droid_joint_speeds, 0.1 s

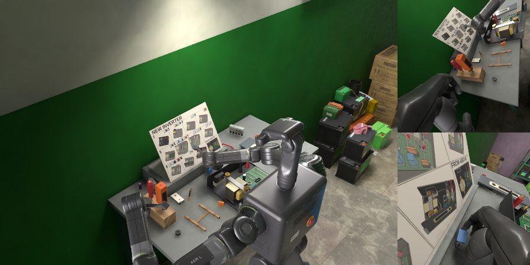R joints 62 25 -78 69 26 -92 138, 603 -250 28, 34 3 -94, 8 -100 0, 11, tips 15 28 124, 15 65 125, 7 44 70, -10 40 62, -21 39 55. L joints 127 90 -115 118 107 -65 -18, 367 342 273, 0 0 -100, -70 71 0, 27, tips 16 -18 107, 16 -76 107, 6 -43 74, -10 -40 66, -21 -39 60. Torso joints 363. Base. Camera -477 882 1375, 59 -57 -57, -70 -71 -1

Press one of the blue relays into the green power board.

[0.00, 0.00, 0.00, 0.00, 0.00, 0.00, 0.00, 1.00, 0.000, 0.000, 0.000, 0.000, 0.000, 0.000, 0.001, 0.001, -0.018, 0.001, 0.001, -0.018, -0.005, 0.000, -0.016, 0.00, 0.00, 0.00, 0.00, 0.00, 0.00, 0.00, 0.72, 0.000, 0.000, 0.000, 0.000, 0.000, 0.000, 0.000, 0.000, 0.000, 0.000, 0.000, 0.000, 0.000, 0.000, 0.000, 0.000, 0.000, 0.000, 0.00]
